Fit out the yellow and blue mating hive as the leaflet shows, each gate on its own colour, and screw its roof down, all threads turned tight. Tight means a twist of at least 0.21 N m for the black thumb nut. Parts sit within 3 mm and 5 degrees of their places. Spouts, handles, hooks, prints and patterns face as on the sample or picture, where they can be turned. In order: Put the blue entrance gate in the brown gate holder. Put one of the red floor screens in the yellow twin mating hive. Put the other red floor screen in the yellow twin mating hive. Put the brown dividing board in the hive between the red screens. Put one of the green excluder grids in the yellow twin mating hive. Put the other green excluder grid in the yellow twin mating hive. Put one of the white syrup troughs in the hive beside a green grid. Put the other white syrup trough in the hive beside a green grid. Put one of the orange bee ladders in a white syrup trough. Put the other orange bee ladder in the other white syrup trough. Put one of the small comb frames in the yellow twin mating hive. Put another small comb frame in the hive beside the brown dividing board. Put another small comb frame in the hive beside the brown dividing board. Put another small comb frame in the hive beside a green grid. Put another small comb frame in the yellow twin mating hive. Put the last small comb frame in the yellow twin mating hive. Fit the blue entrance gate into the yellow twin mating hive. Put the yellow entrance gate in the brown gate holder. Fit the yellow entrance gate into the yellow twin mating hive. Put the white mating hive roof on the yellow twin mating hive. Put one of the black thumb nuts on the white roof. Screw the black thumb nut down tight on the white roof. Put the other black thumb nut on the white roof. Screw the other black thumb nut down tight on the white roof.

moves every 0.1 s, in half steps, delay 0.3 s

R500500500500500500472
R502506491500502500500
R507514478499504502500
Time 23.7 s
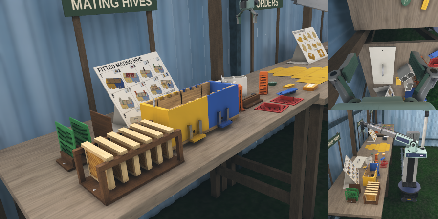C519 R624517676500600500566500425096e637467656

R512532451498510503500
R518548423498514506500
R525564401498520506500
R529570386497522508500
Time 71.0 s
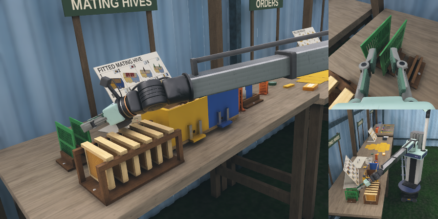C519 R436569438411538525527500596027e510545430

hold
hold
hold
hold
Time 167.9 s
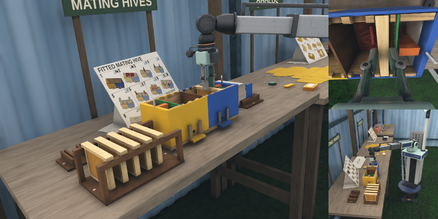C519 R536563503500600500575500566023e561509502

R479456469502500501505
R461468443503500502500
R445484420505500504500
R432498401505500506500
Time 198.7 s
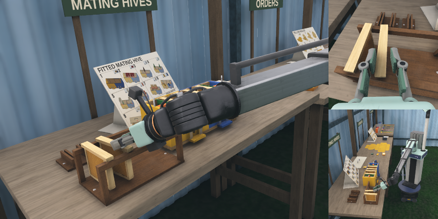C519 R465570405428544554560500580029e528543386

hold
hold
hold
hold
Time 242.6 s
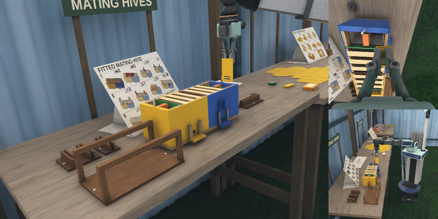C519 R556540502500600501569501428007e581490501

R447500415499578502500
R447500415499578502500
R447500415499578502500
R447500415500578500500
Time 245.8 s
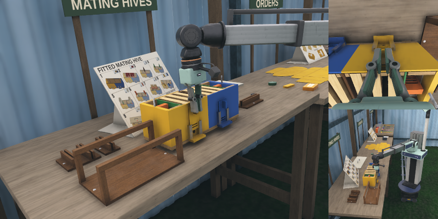C519 R519570458504600496425500434007e541514464

hold
hold
R500502500500500500517
hold
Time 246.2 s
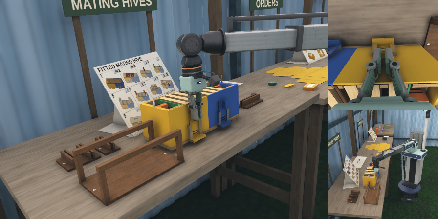C519 R519575458504600496425500434007e541520464

hold
hold
R500496500
R500484500
R500462500
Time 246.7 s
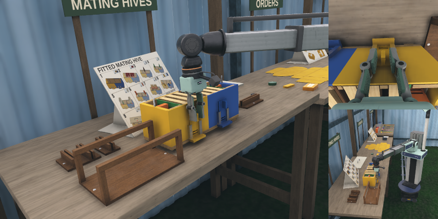C519 R519576458504600496425500434024e541520464

R500430503
R501404508500498500500
R505406526500492500500
R511422551500486500526
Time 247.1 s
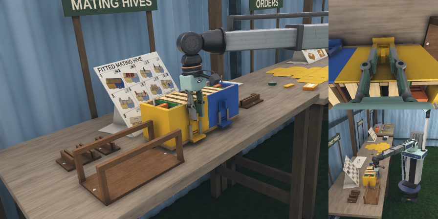C519 R519573458504600496425500434024e541518464

R518456586502476501500
R524480614500470503500
R528496632500464503500
R530502639499462502500
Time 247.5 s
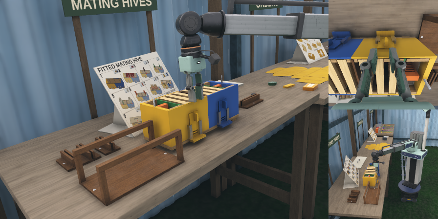C519 R519559461504600496427500431024e542505467

R531504641499462502500
R531504641499462502500
R531504641500462503500
R531504641502460501500
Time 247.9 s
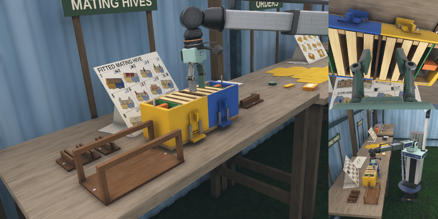C519 R524556484503600497444499417050e548503490

R531504641502460501500
R531504641502462501500
R530504643502462501500
R530506643500462503500
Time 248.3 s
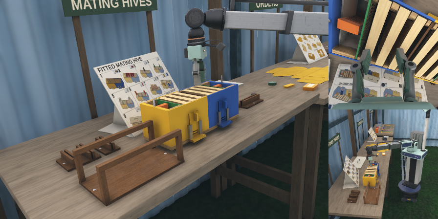C519 R529557508503600497464498407050e553504510

R530508643500460503500
R531512641502462501500
R532518640502462501500
R530526639502462501500
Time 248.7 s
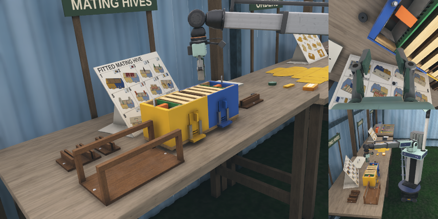C519 R534558529502600498483498402050e557504526

R530532639502462501500
R530534639502462501500
R529532637502462501500
R529532637502462501500
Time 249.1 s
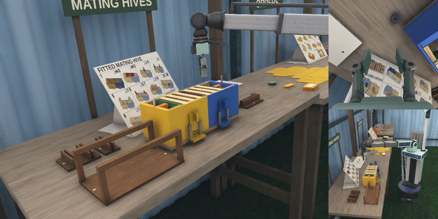C519 R539560552502600498505498400050e562507546

R529532637502462501500
R530534639502462501500
R530532639502462501500
R530532639502462501500
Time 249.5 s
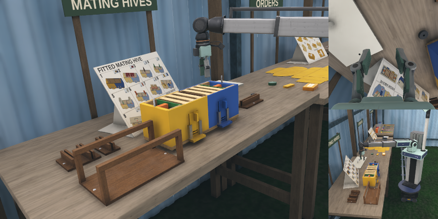C519 R543566576501600499527499404050e566511566

R530530636502464501500
R528530629502466501500
R523526605502472501500
R516520578502478501500
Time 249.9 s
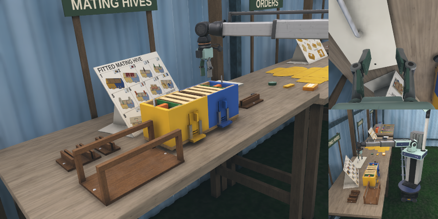C519 R548571599501600499547499412050e570516587

R510510543
hold
hold
hold
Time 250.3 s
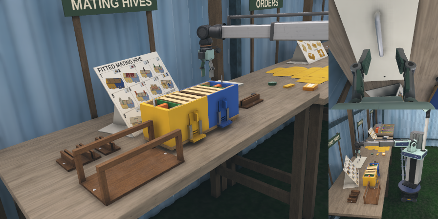C519 R552576618500600500562500421050e573520604

R500510500
R498522499
R500538497
R501548498
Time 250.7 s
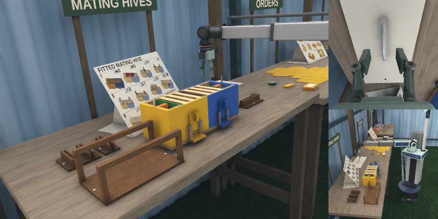C519 R553576620500600500564500423050e574521606

R501552498
R501550498
R500540500
R500528500
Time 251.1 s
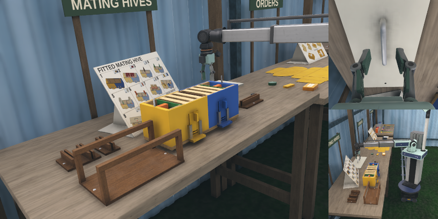C519 R553583620500600500564500423050e574525605

R500516500
R500508500
hold
R500500500498500499460
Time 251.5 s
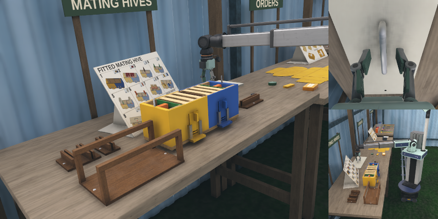C519 R553589620500600500564500423050e574532605

R500500500498500499460
R500500500500500500460
R500500500500500500460
hold
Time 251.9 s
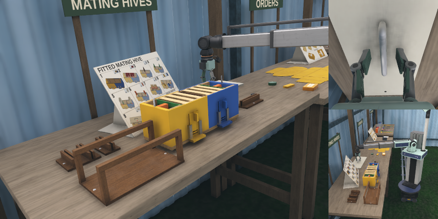C519 R553590620500600500564500423048e574532605

hold
hold
hold
hold
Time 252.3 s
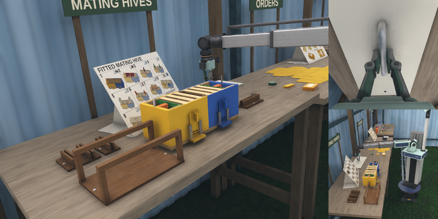C519 R553590620500600500564500423011e574532606

hold
R500482500
R500460500
R500420497
R500386490
R497362480
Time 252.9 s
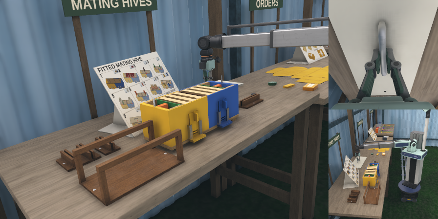C519 R553589620500600500564500423011e574532606

R497354470
R497354465
R496356462
R496356459
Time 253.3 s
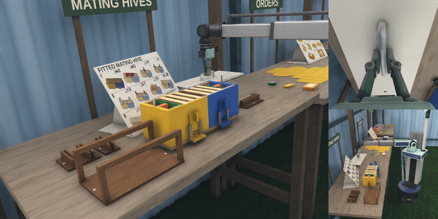C519 R553568617500600500564500423011e573513603

R496356459
R496360459
R496368459
R495392461
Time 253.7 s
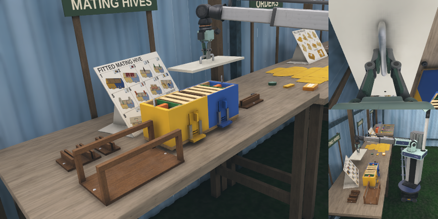C519 R552547612500600500564500423011e573497599

R495422456
R493462437500498500500
R490488407
R486508379
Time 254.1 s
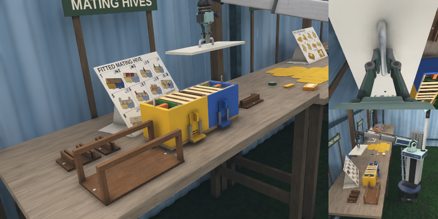C519 R551527605500600500564500423011e572478593

R484514365
R484518360
R483518357
R484518355500498500500
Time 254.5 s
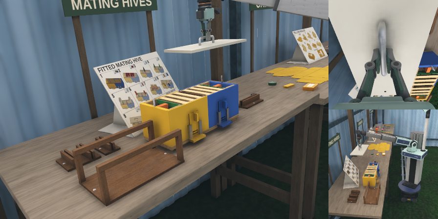C519 R549525589500600500564500423011e571474581

R484516355
R484516355
R485516358
R485516358
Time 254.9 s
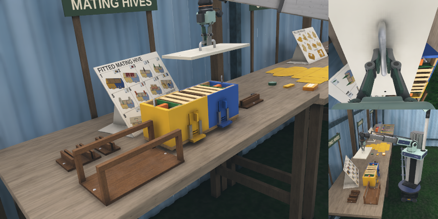C519 R547528566500600500564500424011e569478560

R484516355
R484516355
R484516355499498502500
R483516357
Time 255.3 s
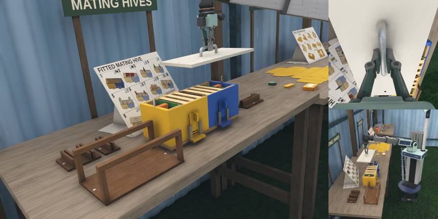C519 R544532539500600501565500424011e567482533

R483518357
R484518355500498500500
R484518355
R484516355
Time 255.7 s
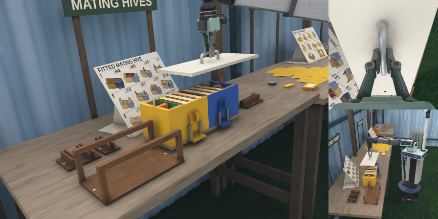C519 R541535517500600500565500424011e566484517

R483516357
R485516358
R486516366498498499500
R489512389
